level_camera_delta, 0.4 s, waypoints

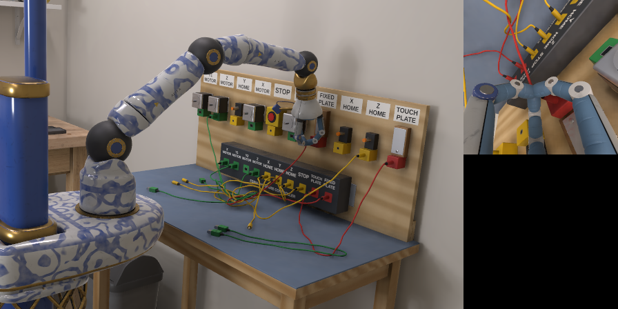R 260 359 1771, 15 97 19, 61 -25 75, 7, tips 0 -14 133, 7 -8 132, -6 -7 133. Base. Camera 582, 2 23 97, 100 -7 0

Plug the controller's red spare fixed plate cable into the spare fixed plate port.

R498502499500500499499t500513492i481501487m520500485 B501500500
